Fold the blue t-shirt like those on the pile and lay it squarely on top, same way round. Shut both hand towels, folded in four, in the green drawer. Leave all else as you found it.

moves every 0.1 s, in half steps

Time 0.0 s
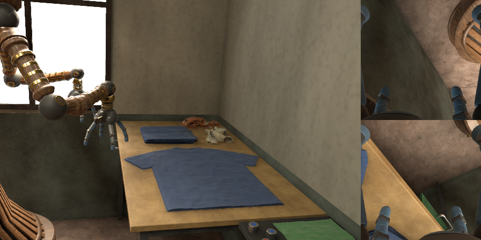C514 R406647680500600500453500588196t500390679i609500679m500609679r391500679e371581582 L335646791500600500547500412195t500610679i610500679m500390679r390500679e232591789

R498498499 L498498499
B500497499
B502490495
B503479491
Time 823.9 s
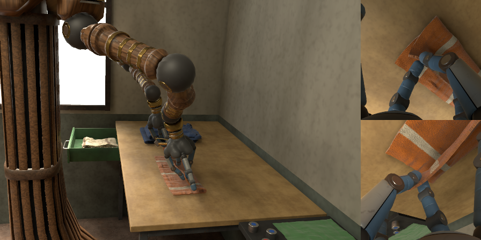C514 R510645582528596508593471525000t500488682i622500675m498505681r384500677e491527485 L484644679528596508592471525000t500510680i616500677m497490680r385500677e420551764

R477520491502500490500 L477522494502500490500
R479520492502500490500 L477520494503500492500
R480520493501500491500 L479520492503500492500
R482518495500500493500e488524496 L480518493503500492500
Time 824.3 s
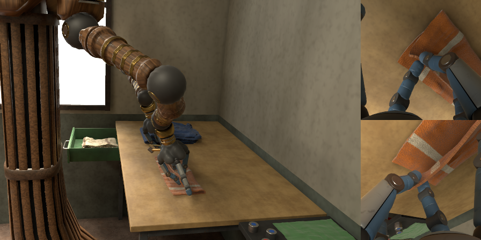C514 R505650580535593510590464524000t500488682i622500675m498505681r384500677e486534482 L479650677535593510590464525000t500510680i616500677m497490680r385500677e417556763

R482516495502500494500e488520496 L482516495502500494500
R482516495502500494500 L483516496502500494500
R482516495502500494500 L483516496502500494500
R486512495502500494500 L483514496501500496500
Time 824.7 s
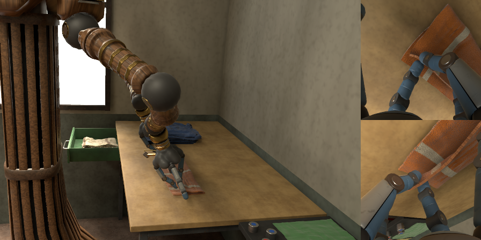C514 R502654579539591511588459524000t500488682i622500675m498505681r384500677e482539480 L476654676539591511588459524000t500510680i616500677m497491680r385500677e415559762

R490506498
R496502499
hold
hold
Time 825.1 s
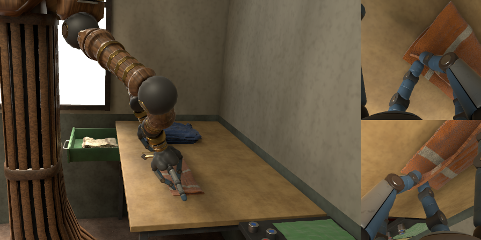C514 R501655578540591511588458524000t500488682i622500675m498505681r384500677e481541480 L475655675540591511588458524000t500510680i616500677m497491680r385500677e414560761

hold
hold
R496500499 L496502499
R494504498 L494506498
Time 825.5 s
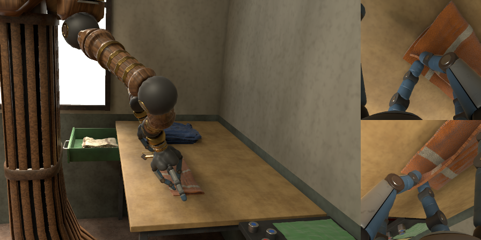C514 R501655578540591511588458524000t500488682i622500675m498505681r384500677e481541480 L475655675540591511588458524000t500510680i616500677m497491680r385500677e414560761

R494508498 L494508498
R491508499 L494508498
R491508499 L494508498
R493506500 L494506498
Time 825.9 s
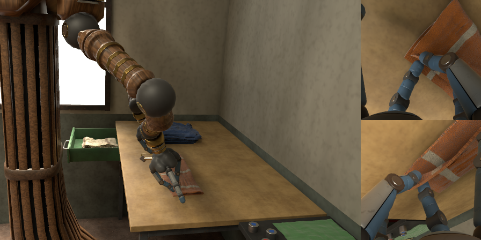C514 R499657578540591511588458524000t500488682i622500675m498505681r384500677e479543480 L474657675540591511588458524000t500510680i616500677m497491680r385500677e414561761

hold
L497500500
L497500500
Le494504498
hold
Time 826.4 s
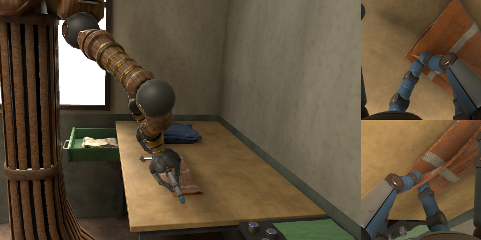C514 R499657578540591511588458524000t500488682i622500675m498505681r384500677e479543480 L474657675540591511588458524000t500510680i616500677m497491680r385500677e413562761

R497500500
hold
hold
Rt500519489i507500496m502477487r499500500 Li501500499m503521487r499500500
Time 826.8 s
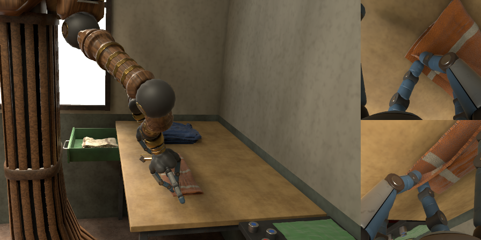C514 R499658578540591511588458524000t500488682i622500675m498505681r384500677e479543480 L474657675540591511588458524000t500510680i616500677m497491680r385500677e413562761

Rt500510492i508500495m502488493r491500496 Lt500494494i509500495m503511491r491500496
Rt500494497i514500490m502511501r483500491 Lt500508498i517500491m503494497r480500489
Rt500485498i519500486m502518497r478500486 Lt500517499i522500487m504483498
Rt500485498i517500487m502527499r484500489 Lt500518500i520500487m504481500r484500489
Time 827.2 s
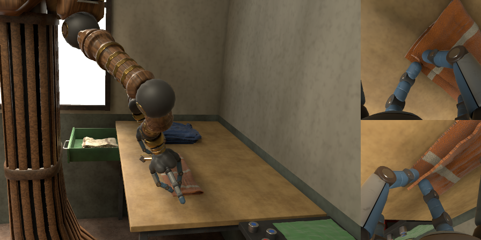C514 R499658578540591511588458524014t500478680i635500667m500512679r367500667e479543480 L474657675540591511588458524018t500521678i634500667m500483677r367500668e413562761

Rt500489498i514500489m501523497r486500490 Lt500512501i514500489m501485502r485500489
Rt500497499i508500493m500512500 Lt500503500i509500492
Rm500502500r493500495 Lm500498501
Rt500501500 Lt500499500
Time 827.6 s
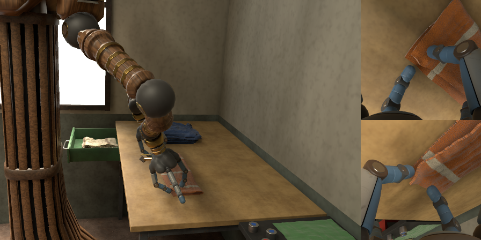C514 R499658578541591511588458524037t500472679i644500659m500528679r354500658e479543480 L474657675540591511588458524036t500527679i645500658m500472679r354500658e413562761

Rt500501500
Ri502500498
R496498499 L496498499m500501500
R491498499 L491498499
R491496499i503500497 L491498499
R491496499 L491498499
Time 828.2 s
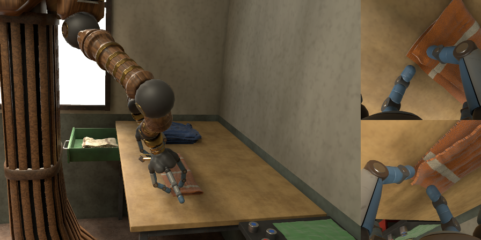C514 R498657578541591511588458524035t500473679i644500660m500527679r355500659e479543479 L473657675540591511588458524035t500527679i646500657m500473679r354500658e412562761

R491498499 L491498499
R490498498 L491498499
R488496496e503496500 L490494498
R486492495 L486492495
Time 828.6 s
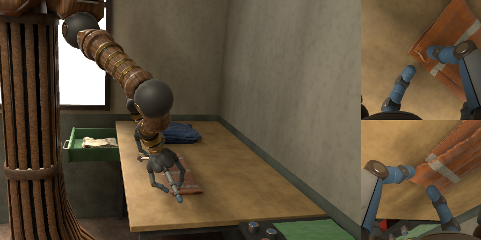C514 R496657577540591511588458524035t500473679i644500660m500527679r355500659e478543479 L471657674540591511588458524035t500527679i646500657m500473679r354500658e412562761

R485488497 L485488497
R484482499 L483484496
R483478496 L482478497
R483472496 L482472497
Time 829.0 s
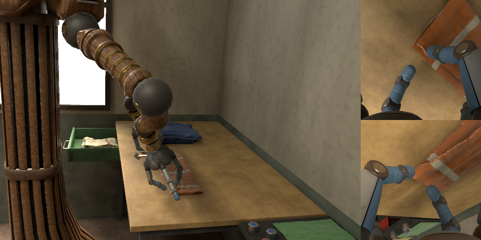C514 R494654577540591511588458524035t500473679i644500660m500527679r355500659e477542477 L468654673540591511588458524035t500527679i646500657m500473679r354500658e411561762

R485466497 L485466497
R490460498e508476496 L490462498e498492506
R496456499e511472498 L494458498e500490507
R497458500e510474497 L497458500e504488505
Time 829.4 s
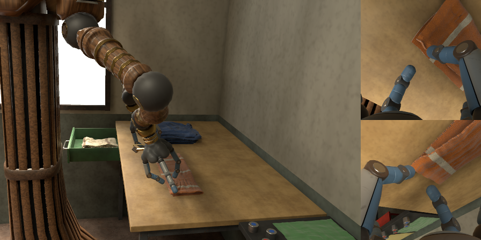C514 R491645576541591511588458524035t500473679i644500660m500527679r355500659e478537475 L466645673540591511588458524035t500527679i646500657m500473679r354500658e411559763

R497476500 L500474500
hold
hold
R501496498 L498498499m500499500
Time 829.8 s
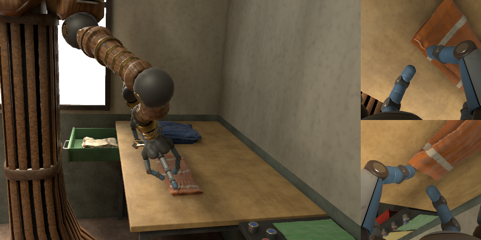C514 R491642576540591511588458524035t500473679i644500660m500527679r355500659e478535475 L466642673540591511588458524035t500527679i646500657m500473679r354500658e412558764

R509486494497496500500 L503490495497494500500t500506500m500494500
R519476491496492502500 L510478490493486503500t500512500m500488500
R524470490495490504500 L514472488492484504500m500488500
R527468490494490505500 L516470487492482504500t500507500m500492500
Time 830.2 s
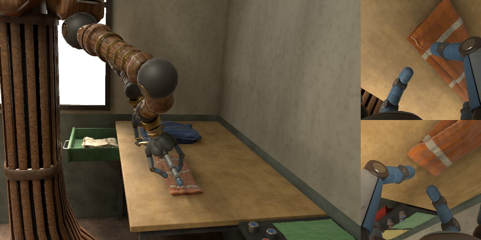C514 R495638574539592510587460529035t500473679i644500660m500527679r355500659e481527475 L468638671537592510586461532053t500537679i646500657m500464679r354500658e412560762

R529466486494490505500e529422508 L519468484492480504500
R532464486494488505500 L517468483492480504500
R534462487494486505500 L517468483491478506500
R535462488494486505500 L520466482491476506500
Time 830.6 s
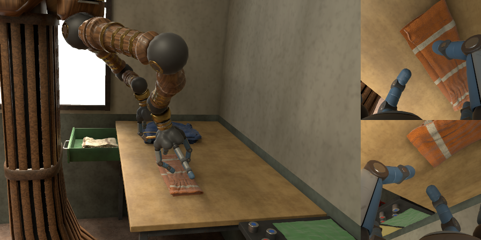C514 R502630571534594509585465539035t500473679i644500660m500527679r355500659e486510477 L472631667532594510581468548059t500539679i646500657m500461679r354500658e414566758

R537460489494486505500 L521468480491476506500e510536468
R538458488494486505500 L521474480489476505500
R540458489493486507500e520402534 L519478479488474506500
R540460491493484507500e512420528 L520482478491472506500
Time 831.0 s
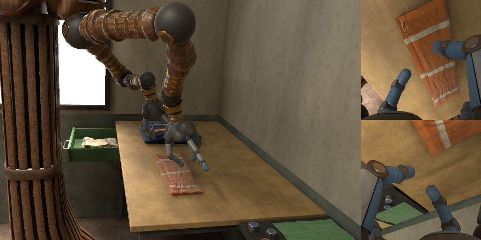C514 R511622568528596508582472549035t500473679i644500660m500527679r355500659e490490481 L477625662525597507572476565059t500539679i646500657m500461679r354500658e416573750

R543458494492482504500e495454507 L522488476492472504500e534516465
R542460493493482503500e487476494 L521490473492470504500e549496476
R543460494493480503500e491474496 L520490475495470504500e554486479
R542460495494478501500e491480496 L520490475495470504500e552486478
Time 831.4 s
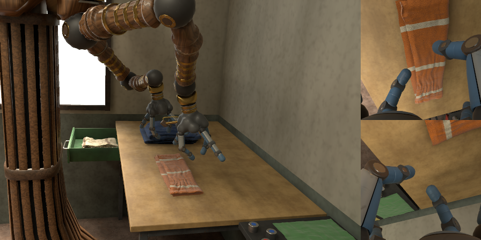C514 R520613567524597506575477562035t500473679i644500660m500527679r355500659e488481482 L482623657519598507556483581059t500539679i646500657m500460679r354500658e425575744

R544460497494478501500e491482496 L522490476494468505500e550484477
R544462497494478501500e492492494 L520492475494468505500e549480478
R543462498494478501500e498486503 L520492475495470504500e548478480
R543464498494478501500 L520492475495470504500e544478482
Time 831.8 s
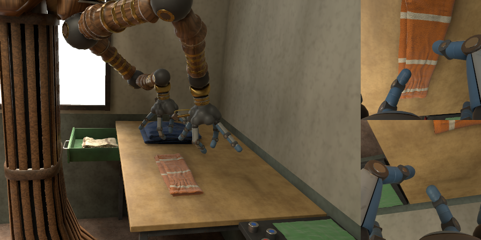C514 R530605566522597506563481575035t500473679i644500660m500527679r355500659e486477481 L487622651514599508535488593059t500539679i646500657m500460679r354500658e436571739

R543464501496480499500e505486511 L519492477494472505500e543476484
R542466503496480499500e501506498 L518494478494472505500e539474486
R538468502494480501500e505504503 L516494477495472504500e538472488
R539468503494480501500e511492515 L517494475495472504500e538470488
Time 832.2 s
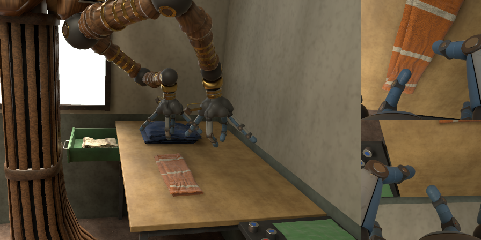C514 R540598566520598506551484585035t500473679i644500660m500527679r355500659e486475482 L491620645508599506513492599059t500539679i646500657m500460679r354500658e445565736

R538470505496482499500e513488519 L515496479495474504500e534470490
R537472506496482499500 L514496480495476504500e530474489
R534474504496484499500 L514496480495476504500e522488486
R531476505496484499500 L512496479493476503500e514500483
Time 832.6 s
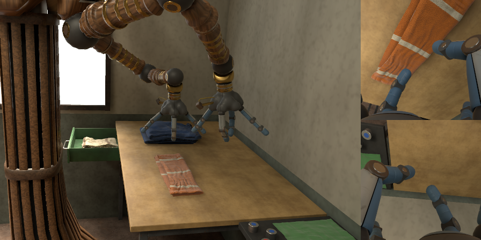C514 R548593566519598506540487591035t500473679i644500660m500527679r355500659e488471485 L494620641504600505496495600059t500539679i646500657m500460679r354500658e451560733

R530478506497484500500 L511498481495478504500e515492489
R527480507497486500500 L509498484495482504500e521480490
R525482506496488499500 L509498487496482502500e516486491
R523484506496490499500 L506498487496484502500
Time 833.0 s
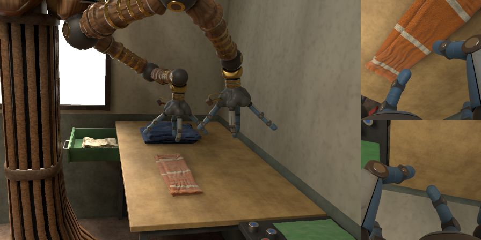C514 R556588567518598505528490595035t500473679i644500660m500527679r355500659e490471488 L497620636501600502478498598059t500539679i646500657m500460679r354500658e455558730

R511488505497494500500 L503498492
hold
hold
hold
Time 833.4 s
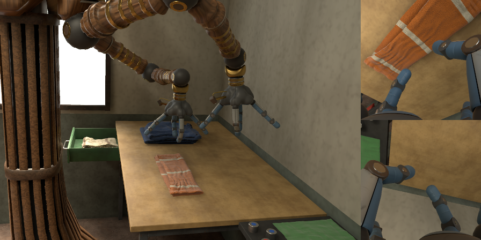C514 R557587568517598504526491596035t500473679i644500660m500527679r355500659e491470489 L498620635500600501475499597059t500539679i646500657m500460679r354500658e455558729

L496498502500498500500
hold
L500506497t500505500m500495500
L502516494
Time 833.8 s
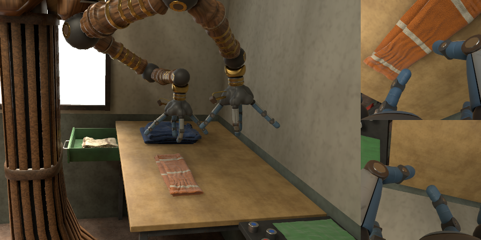C514 R557587568517598504526491596035t500473679i644500660m500527679r355500659e491470489 L498620635500600501474499597059t500540679i646500657m500460679r354500658e455559729

L504524491
L507530490
L506534487500502497500
L506536487
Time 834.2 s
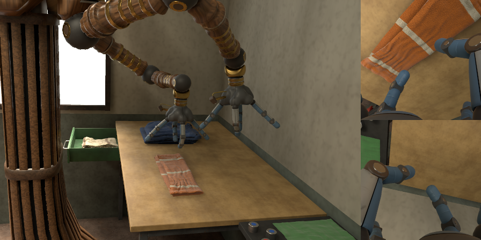C514 R557587568517598504526491596035t500473679i644500660m500527679r355500659e491470489 L500627632500600501475499597069t500544679i646500657m500456679r354500658e455561726

R498498503 L505540489
L505542489
L504544491
L503544492498500499500e499512487
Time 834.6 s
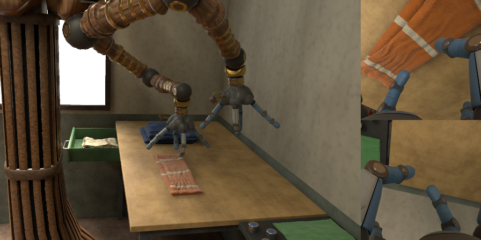C514 R557587568517598504526491596035t500473679i644500660m500527679r355500659e491471489 L502636630500600501475499597069t500544679i646500657m500456679r354500658e455565722

L502544494
L501544498
L498544499
L497542500
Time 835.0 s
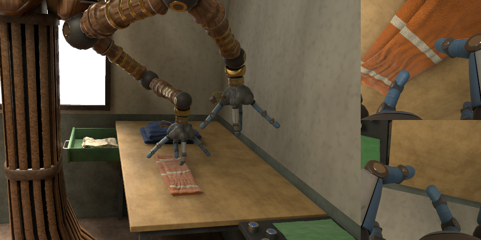C514 R557587568517598504526491596035t500473679i644500660m500527679r355500659e491471489 L502647628500600500475500597069t500544679i646500657m500456679r354500658e454568720

L497540500
L499536502
L497532500
L496530502
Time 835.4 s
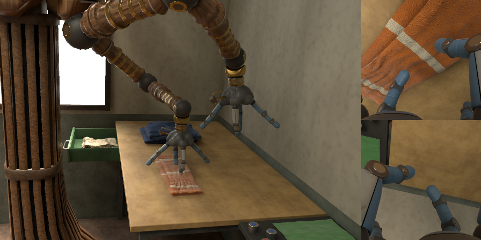C514 R557587568517598504526491596035t500473679i644500660m500527679r355500659e491471489 L502655628500600500475500597069t500544679i646500657m500456679r354500658e452572719

L497520500
L499508502
hold
hold
hold
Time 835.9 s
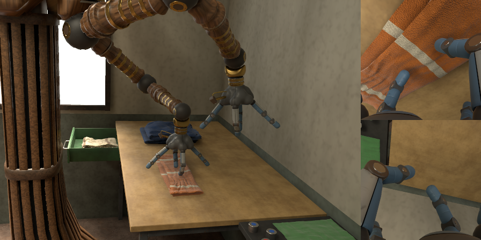C514 R557587568517598504526491596035t500473679i644500660m500527679r355500659e491471489 L502658628500600500475500597069t500544679i646500657m500456679r354500658e451573718

hold
hold
L498498503
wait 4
L497502500
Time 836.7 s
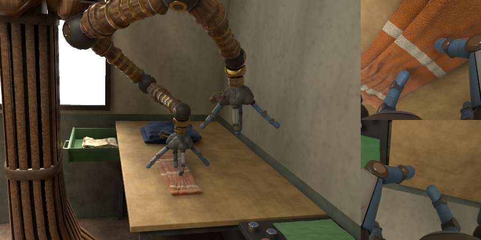C514 R557587568517598504526491596035t500473679i644500660m500527679r355500659e491471489 L502658629500600500475500597069t500544679i646500657m500456679r354500658e451573718

L497504500
L497504500
L496504502
hold
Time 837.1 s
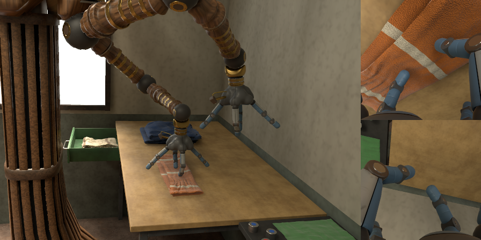C514 R557587568517598504526491596035t500473679i644500660m500527679r355500659e491471489 L502659629500600500475500597069t500544679i646500657m500456679r354500658e451573718

L499500502
L499500502
L497502500
L497504500
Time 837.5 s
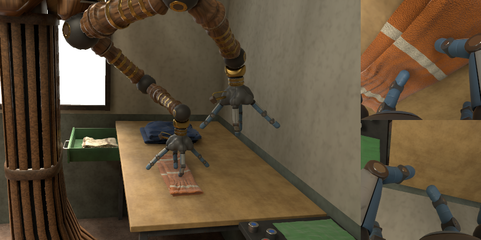C514 R557587568517598504526491596035t500473679i644500660m500527679r355500659e491471489 L502660629500600500475500597069t500544679i646500657m500456679r354500658e450574718

L497504500
L497504500
L497504500
Lm500499500
hold
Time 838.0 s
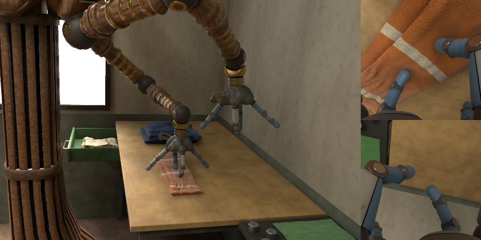C514 R557587568517598504526491596035t500473679i644500660m500527679r355500659e491471489 L502661628500600500475500597069t500544679i646500657m500456678r354500658e450574718

hold
Lt500495500m500504500
hold
L499502502t500495500
Lt500495500m500504500
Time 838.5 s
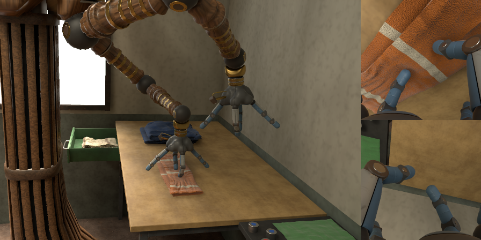C514 R557587568517598504526491596035t500473679i644500660m500527679r355500659e491471489 L502661628500600500475500597061t500540679i646500657m500459678r354500658e450574718

Lt500495500m500504500
Lt500495500m500504500
Lt500495500m500504500
Lt500495500m500504500
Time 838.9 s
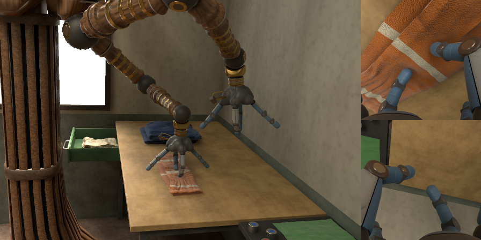C514 R557587568517598504526491596035t500473679i644500660m500527679r355500659e491471489 L502661628500600500475500597053t500535679i646500657m500462679r354500658e450574718

L496504502t500495500m500504500
Lt500495500m500504500
L497502500t500495500m500504500
L499502502t500495500m500504500
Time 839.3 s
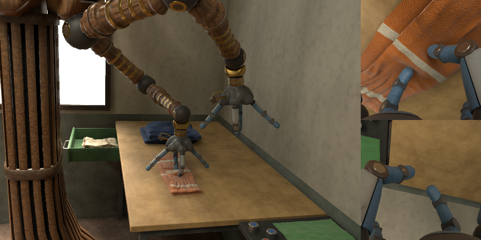C514 R557587568517598504526491596035t500473679i644500660m500527679r355500659e491471489 L502661628500600500475500597043t500529679i646500657m500466679r354500658e450574718

Lt500495500m500504500
Lt500495500m500505500
Lt500495500
Lt500495500m500505500
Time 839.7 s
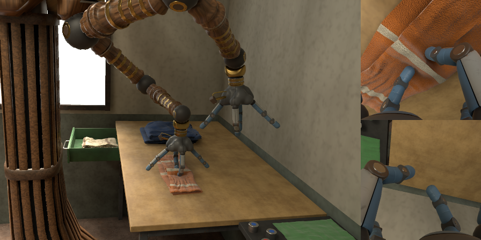C514 R557587568517598504526491596035t500473679i644500660m500527679r355500659e491471489 L502661628500600500475500597033t500523679i646500657m500470679r354500658e450574718

Lt500495500m500505500
Lt500495500m500505500
Lt500495500m500505500
Lt500495500m500505500
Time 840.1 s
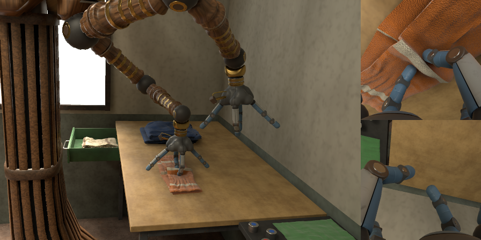C514 R557587568517598504526491596035t500473679i644500660m500527679r355500659e491471489 L502661628500600500475500597022t500517679i646500657m500475679r354500658e450574718

Lt500495500m500505500
Lt500494500m500505500
Lt500494500m500505500
Lt500494500m500506500
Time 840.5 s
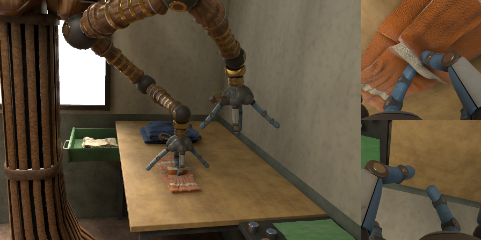C514 R557587568517598504526491596035t500473679i644500660m500527679r355500659e491471489 L502661628500600500475500597013t500512680i646500657m500479680r354500658e450574718

Lt500498499m500502499
Lt500492496i498500502m500511495r502500502
L497504500t500486492i494500505m500519490r507500506
L497502500t500482490i492500506m500524487
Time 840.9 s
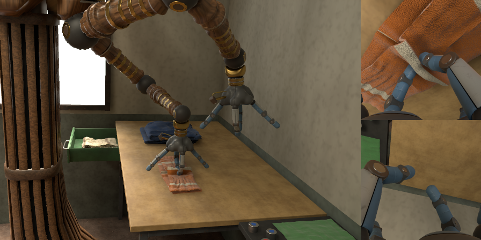C514 R557587568517598504526491596035t500473679i644500660m500527679r355500659e491471489 L502661628500600500475500597008t500509679i643500660m500481679r358500661e450574718

Li492500506r508500506
Lt500485491i492500506r508500506
Li492500505r508500506
Li492500505r508500505
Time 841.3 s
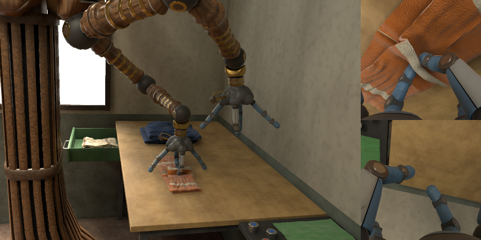C514 R557587568517598504526491596035t500473679i644500660m500527679r355500659e491471489 L502661628500600500475500597007t500508679i633500667m500481679r367500668e450574718

L498504503i492500505r508500505
Li493500504r508500505
L497502500i493500504r508500505
Li494500504r508500504
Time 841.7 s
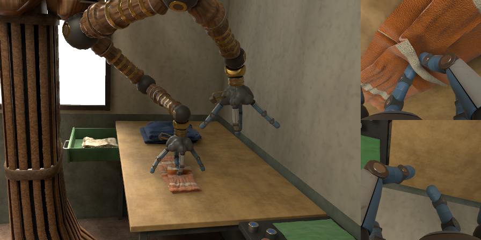C514 R557587568517598504526491596035t500473679i644500660m500527679r355500659e491471489 L502661628500600500475500597007t500508679i624500672m500482679r377500674e450574718

Li495500503r505500502
Li495500503r503500501
Li493500503r504500501
Lr504500502
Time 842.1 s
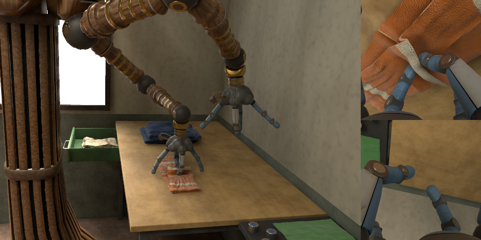C514 R557587568517598504526491596035t500473679i644500660m500527679r355500659e491471489 L502661628500600500475500597007t500508679i618500676m500481679r383500676e450574718

L498504503
hold
hold
Li500500501
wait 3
